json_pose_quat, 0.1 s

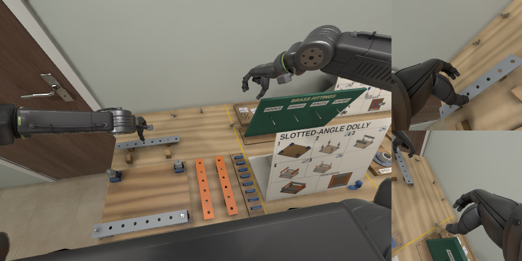R 490 -262 310, 0 0 -100, 86 50 0, 40, tips 12 13 104, 20 66 106, 5 66 105, -8 34 55, -18 32 50. L 516 158 118, -7 0 -100, -100 0 7, 50, tips 13 -8 105, 20 -70 106, 5 -70 105, -8 -34 55, -18 -33 50. Base. Head -9 54. Camera 125 -11 644, 57 -9 -81, -15 -99 0
{"right": {"position": [0.490, -0.262, 0.310], "rotation": [0.001, 0.498, 0.867, 0.001], "gripper": 0.040, "thumb": [0.012, 0.013, 0.104], "index": [0.020, 0.066, 0.106], "middle": [0.005, 0.066, 0.105], "ring": [-0.008, 0.034, 0.055], "little": [-0.018, 0.032, 0.050]}, "left": {"position": [0.516, 0.158, 0.118], "rotation": [0.023, 0.707, -0.706, -0.024], "gripper": 0.050, "thumb": [0.013, -0.008, 0.105], "index": [0.020, -0.070, 0.106], "middle": [0.005, -0.070, 0.105], "ring": [-0.008, -0.034, 0.055], "little": [-0.018, -0.033, 0.050]}, "base": [0.000, 0.000, 0.000], "head": [-0.150, 0.950]}

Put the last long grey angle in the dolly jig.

{"right": {"position": [0.491, -0.262, 0.310], "rotation": [0.000, 0.498, 0.867, 0.000], "gripper": 0.041, "ring": [-0.008, 0.034, 0.056], "little": [-0.017, 0.033, 0.050]}, "left": {"position": [0.516, 0.158, 0.109], "rotation": [0.024, 0.707, -0.706, -0.024], "ring": [-0.009, -0.034, 0.055]}}
